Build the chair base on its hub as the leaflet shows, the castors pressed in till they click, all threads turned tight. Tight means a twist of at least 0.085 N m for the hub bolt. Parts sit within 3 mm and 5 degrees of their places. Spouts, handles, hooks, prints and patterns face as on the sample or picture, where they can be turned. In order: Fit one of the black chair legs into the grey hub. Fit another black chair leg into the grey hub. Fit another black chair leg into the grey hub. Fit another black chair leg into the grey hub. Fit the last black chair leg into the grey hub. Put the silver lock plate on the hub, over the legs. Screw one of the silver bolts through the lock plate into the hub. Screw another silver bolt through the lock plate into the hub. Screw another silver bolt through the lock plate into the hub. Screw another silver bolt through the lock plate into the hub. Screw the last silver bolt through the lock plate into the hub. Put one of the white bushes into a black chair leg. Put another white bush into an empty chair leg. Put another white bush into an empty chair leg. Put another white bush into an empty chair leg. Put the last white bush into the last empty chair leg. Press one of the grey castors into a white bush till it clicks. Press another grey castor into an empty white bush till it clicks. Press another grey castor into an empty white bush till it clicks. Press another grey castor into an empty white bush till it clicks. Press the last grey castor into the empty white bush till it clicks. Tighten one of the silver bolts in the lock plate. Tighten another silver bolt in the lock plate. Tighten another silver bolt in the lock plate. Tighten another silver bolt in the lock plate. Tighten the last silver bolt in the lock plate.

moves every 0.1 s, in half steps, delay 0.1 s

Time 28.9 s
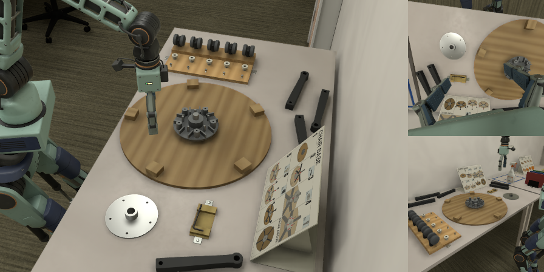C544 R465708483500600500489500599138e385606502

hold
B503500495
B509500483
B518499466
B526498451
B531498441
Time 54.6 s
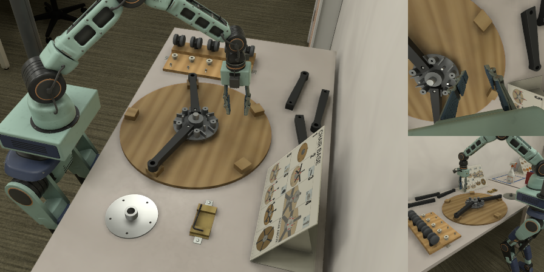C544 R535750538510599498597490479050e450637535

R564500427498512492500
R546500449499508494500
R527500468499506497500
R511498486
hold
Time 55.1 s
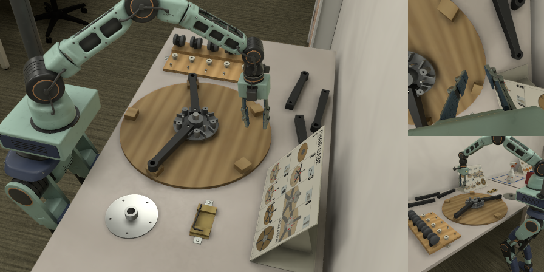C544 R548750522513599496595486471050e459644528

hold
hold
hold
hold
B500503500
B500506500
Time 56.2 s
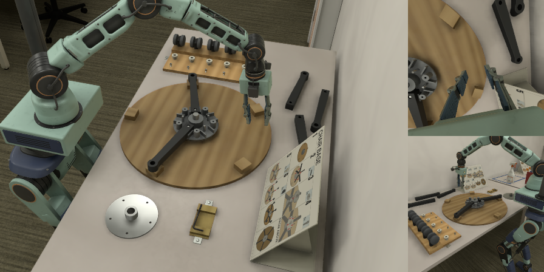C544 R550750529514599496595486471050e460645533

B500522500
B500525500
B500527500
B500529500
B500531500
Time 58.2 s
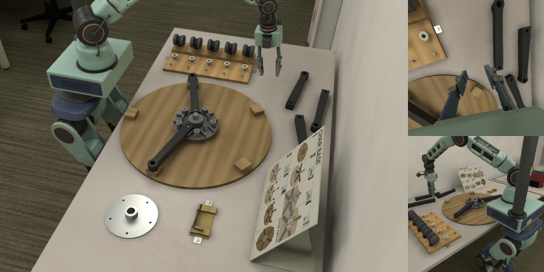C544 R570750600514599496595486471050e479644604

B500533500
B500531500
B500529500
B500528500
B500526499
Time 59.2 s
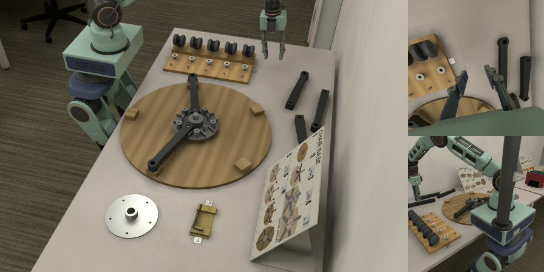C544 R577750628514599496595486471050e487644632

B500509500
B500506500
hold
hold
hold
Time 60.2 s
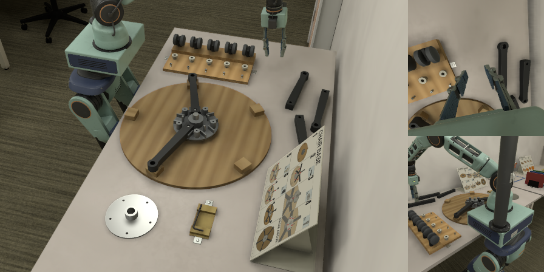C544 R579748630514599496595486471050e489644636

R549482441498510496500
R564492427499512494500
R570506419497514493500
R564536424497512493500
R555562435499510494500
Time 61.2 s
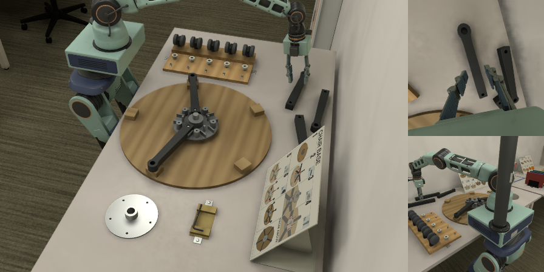C544 R601765604518598491588480458050e504674620

R500506500
hold
hold
hold
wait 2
R501512498498500499490
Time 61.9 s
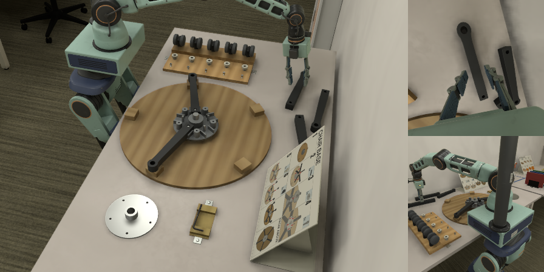C544 R601766604519598491588479458050e504675620

R501524498
R501534498
R504536498
R504532498
R500524500
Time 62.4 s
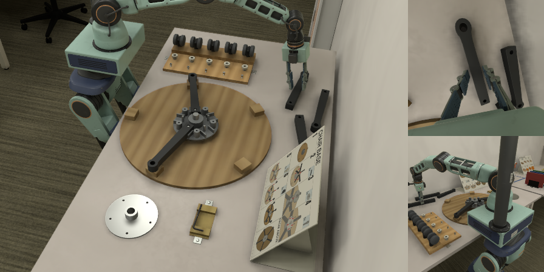C544 R602773604519598491588479458040e505680620

hold
hold
R500500500
R500500500500498500477
hold
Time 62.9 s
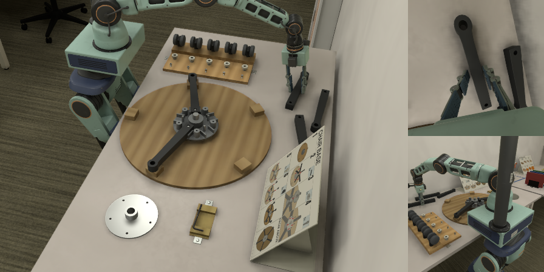C544 R602776604519598491588479458040e505682620

hold
hold
hold
hold
hold
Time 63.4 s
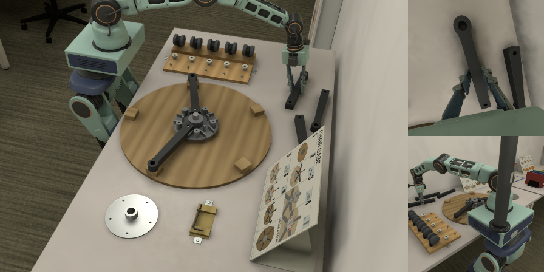C544 R602775604519598491588479458030e505681619

hold
hold
R501494498
R499476497500502500500
R494444494
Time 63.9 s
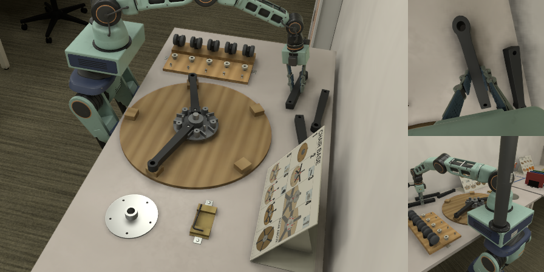C544 R602774604519598491588479458028e505681619

R482418491501506498500
R457412475500514500500
R430420457500522500500
R411442447499528502500
R399466439501532503500
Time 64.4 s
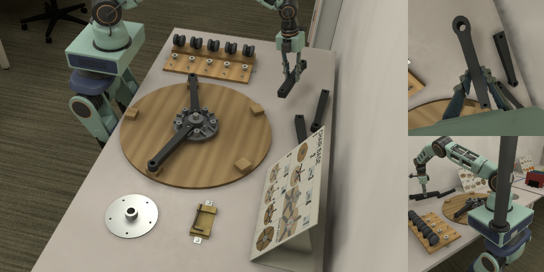C544 R590755597519597489582478447028e498658622

R395488437501532503500
R394496436499532502500
R394498436499532502500
R394500436499534502500
R396502435501534503500
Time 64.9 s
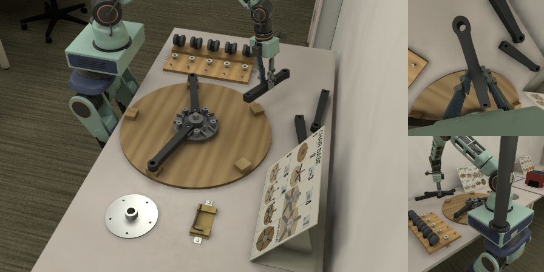C544 R562752579515598484562478425028e486637623

R395502437500532504500
R401506440499530502500
R411514447499528502500
R436520460499522502500
R461524476499514502500
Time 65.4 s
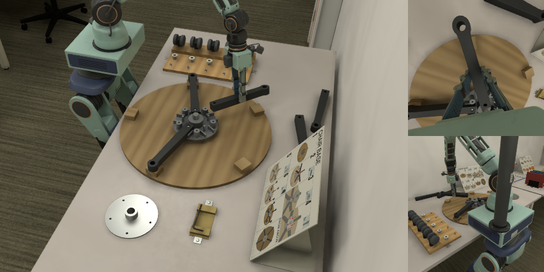C544 R535754563509598481539479410028e479628620

R482516491
R495506497
hold
hold
hold
hold
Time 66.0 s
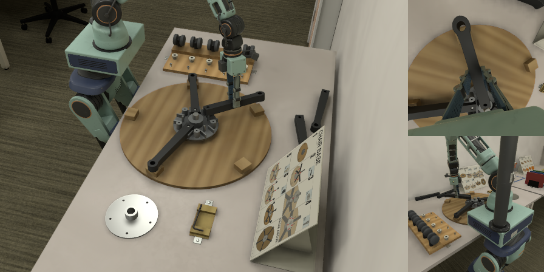C544 R532758561508598480535478409028e480629618

hold
R501498498507500504500
R502498497513502506500
R505500496517502506500
R502502497517502506500
R501502498511502505500
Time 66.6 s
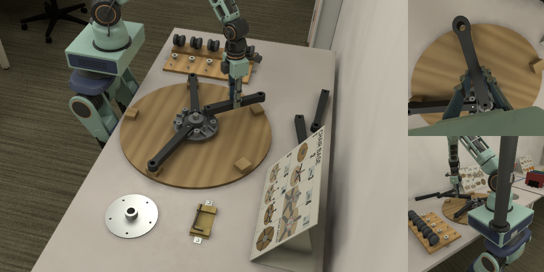C544 R533758560503599490535489407028e481630613

R501502498
hold
hold
hold
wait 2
R500504500505500503500
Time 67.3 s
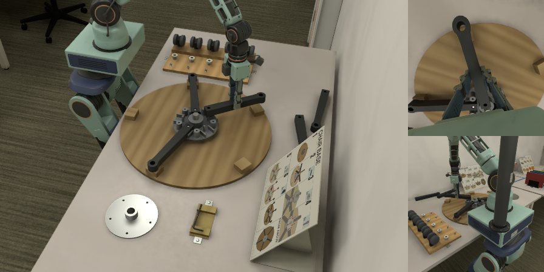C544 R533758560502600493535493406028e482632610

R500510500510498504500
R501516498508498503500
R498520499
R499522502
R500522500
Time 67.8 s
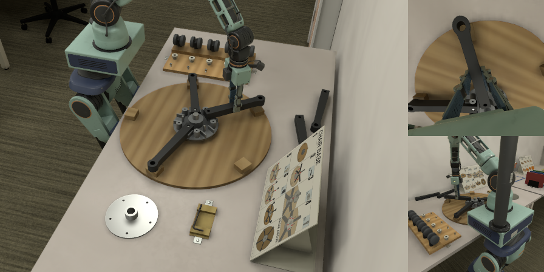C544 R533762560500600498536498407028e485634607

R500520500
R500516500
R500508500
hold
hold
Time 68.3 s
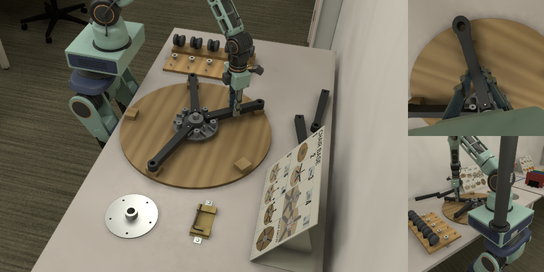C544 R533767560500600498535498407028e486637606

R500500500500500500518
hold
hold
hold
R500498500
R500486500
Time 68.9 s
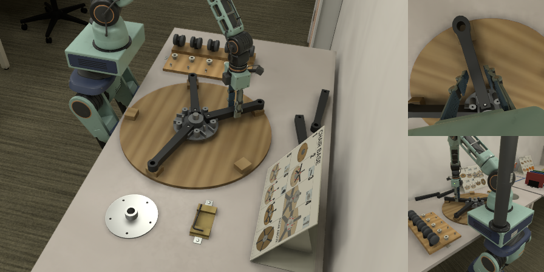C544 R533767560500600498535498407046e487637606

R500472500500500500504
R504456498500498500500
R514448492498494499500
R543450480494478499500
R570458468489460495500
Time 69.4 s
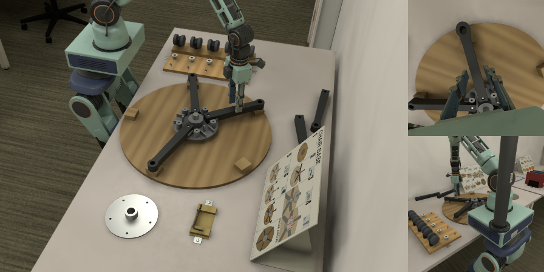C544 R534758559501600497537497407046e483633607

R590474457488450493500
R598486453487446490500
R601494452487444487500
R602498453488444485500
R602502453492444483500
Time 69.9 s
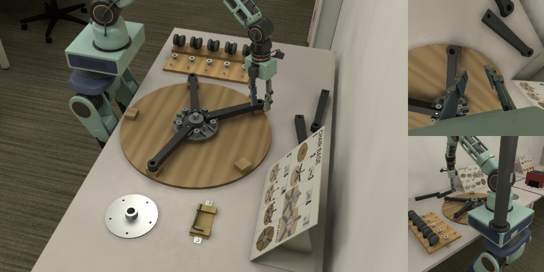C544 R558751549511599489574484434050e488640601

R602508453493444481500
R601516452494444482500
R595528458496446483500
R579546464498456485500
R559558473500468486500
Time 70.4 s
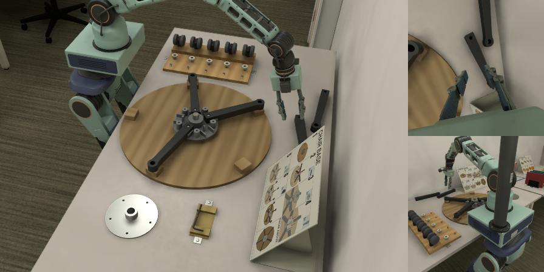C544 R585754536529595493593470480050e493658583

R533554485499482490500
R514540492499492494500
R506520499
hold
hold
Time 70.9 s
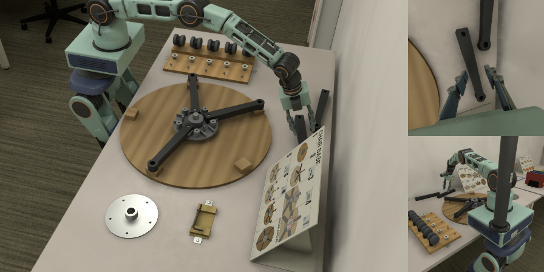C544 R593766532536593498593464496050e495675575

hold
R500502500
hold
hold
hold
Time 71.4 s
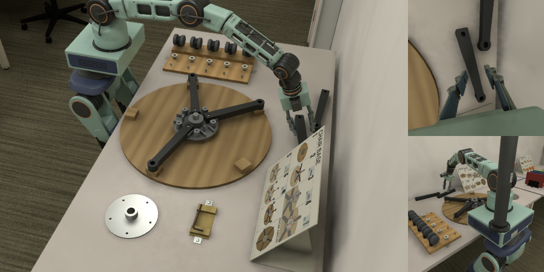C544 R594766532536593498593464496050e495675575

R501510498500502500492
R501522494
R500534496500502500500
R499538497
R500532500
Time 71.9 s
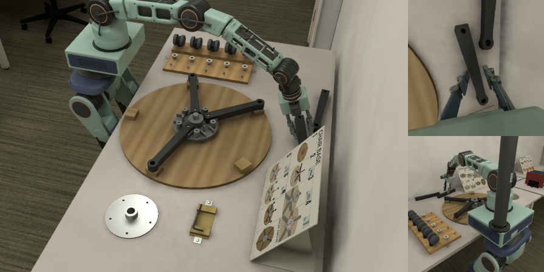C544 R594771532536593498593464495042e496678575

R500522500
R501510498
hold
hold
R500504500500500500475
hold
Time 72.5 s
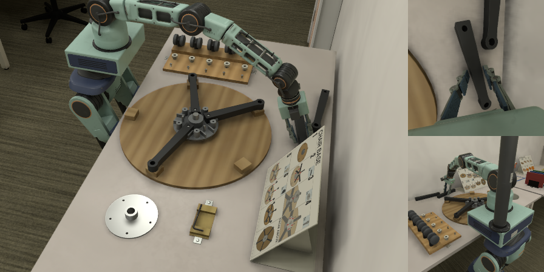C544 R594775531536593498593464495042e496682574

hold
hold
hold
hold
R500502500
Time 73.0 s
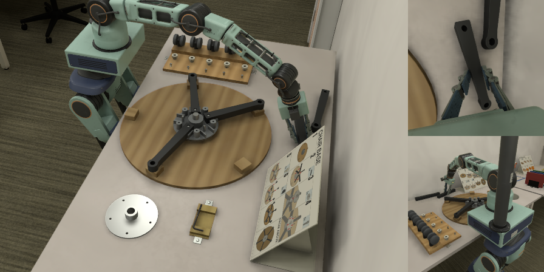C544 R594775531536593498593464495034e496682574

hold
hold
R499496502
R499478502
R502452501
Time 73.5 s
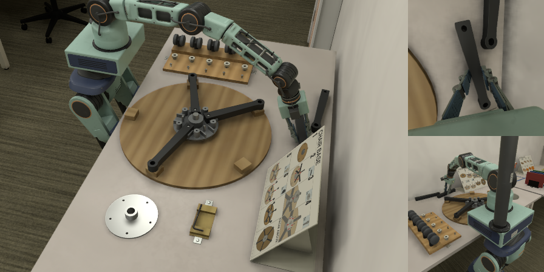C544 R593774531536593497593464495031e496681574

R500424500
R487402499500496500500
R469398497500492500500
R436424493500482500500
R404456492500474500500
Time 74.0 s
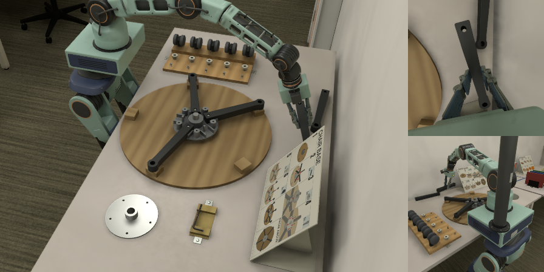C544 R590754531536593498593464497029e493664575

R387482493502470501500
R384494494502468501500
R385500492502468501500
R383500488502468501500
R383498484501468503500
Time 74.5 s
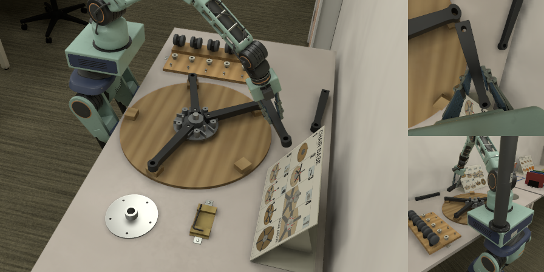C544 R562749529536593508590463523029e474640569

R386498478501468503500
R389500466502466501500
R393502457502468501500
R408514452502472501500
R424528455500476500500
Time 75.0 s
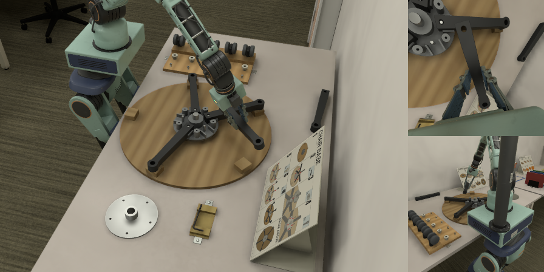C544 R531749522531593518579464549029e457633559

R452536470500484500500
R479532485
R495520497499498502500
hold
hold
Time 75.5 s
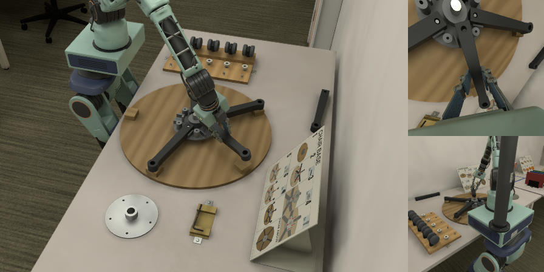C544 R520757515528593522572464559029e453638552

hold
R500500500
hold
hold
hold
R500498500495500504500
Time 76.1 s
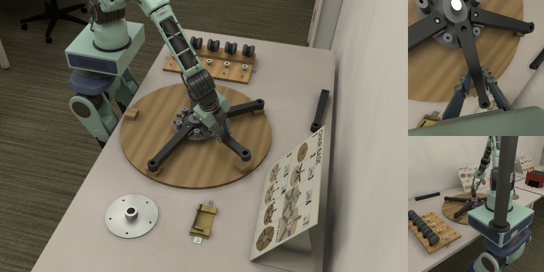C544 R519757515528593522572464559029e453638552

R502496501491500511500
R504496505484500518500
R504498505479500522500
R504498505480498521500
R503498502485498517500
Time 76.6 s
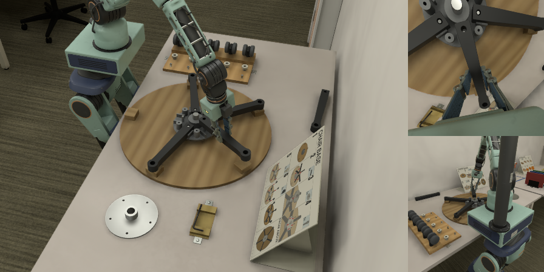C544 R520757516515598509576483563029e460636559

R502500501492500509500
hold
hold
R500498500500500500500
hold
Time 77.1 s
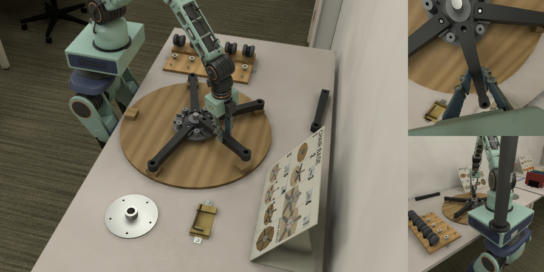C544 R521757516509600504577490564029e465635564

hold
hold
R499508502499500502500
R499516502498500503500
R500520500
R498520499
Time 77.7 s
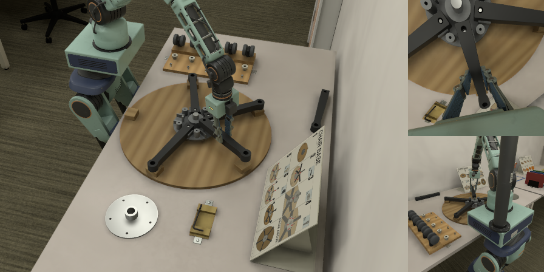C544 R521759516508600503577492564029e466636564

R498520499
R499518502
R499516502
R499514502
R499508502
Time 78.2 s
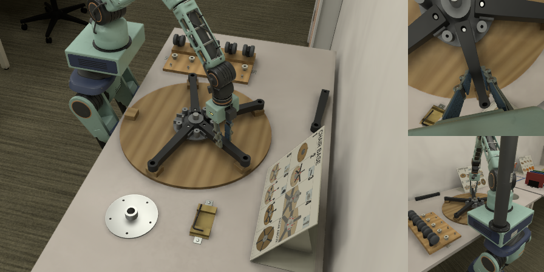C544 R521764516507600503577492564029e468639563

hold
hold
R500498500
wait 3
R500500500500500500517
hold
hold
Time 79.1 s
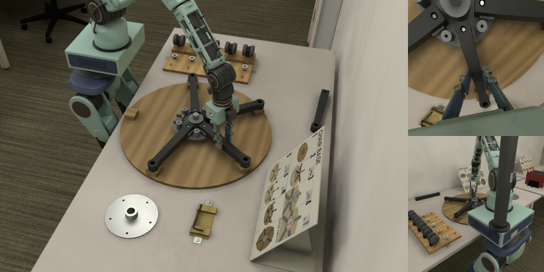C544 R521765516507600503577492564036e468640563

hold
R500494500
R498482499
R502468501
R512458507498498499500
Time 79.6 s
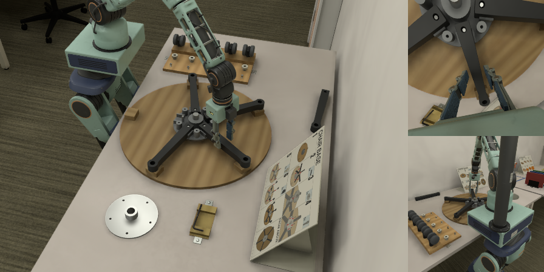C544 R521762516507600503577492564046e468639563

R531458519495494497500
R563466535490488494500
R588480548486484492500
R600490555486484489500
R598496554486484489484
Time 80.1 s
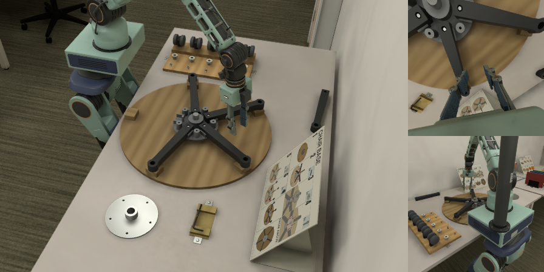C544 R536754524513599496570494571046e470634571

R600498555487482487500
R602500556487482487500
R600500555488482485500
R602500556486482484500
R601500554486484484500
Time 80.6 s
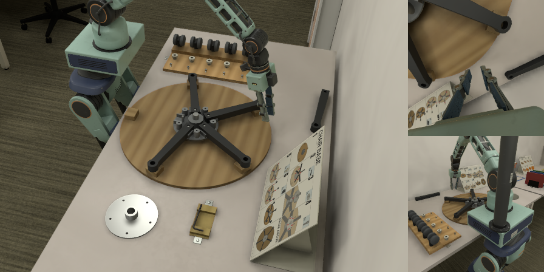C544 R564753540526596487556496582030e479637581

R602500556489484484500
R602500556489482484500
R602500556489482484500
R602500556490482482500
R602500556490482482500
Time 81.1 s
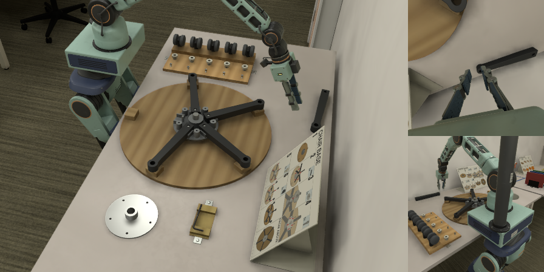C544 R591753555542589482542498591030e489645591

R600504555492484483500
R597512556493484481500
R588524548494484482500
R572530540495488485500
R545534523496494491500
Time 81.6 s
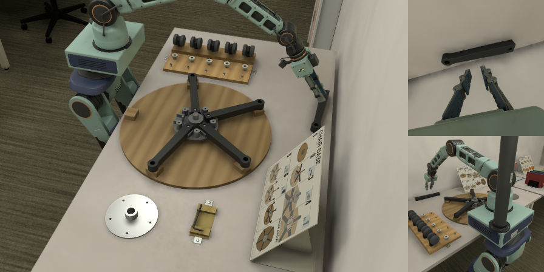C544 R617757570557581484528500596030e499661597

R520528510498496496500
R506516499499498497500
hold
hold
hold
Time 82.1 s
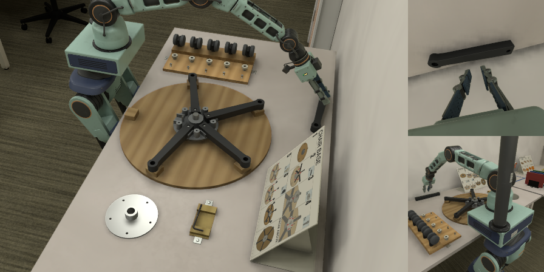C544 R621762572560578484525500597030e501669599

hold
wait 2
R504512500
R510522499
R511528497
R511524497
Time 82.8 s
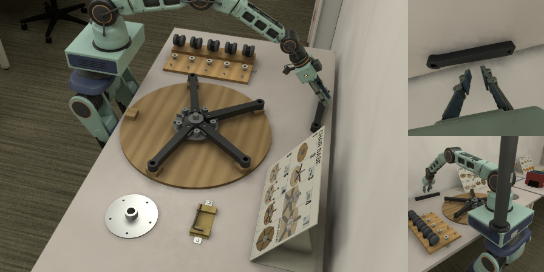C544 R622764572560579484525500597030e502672598

R507514497
R503504499
hold
hold
hold
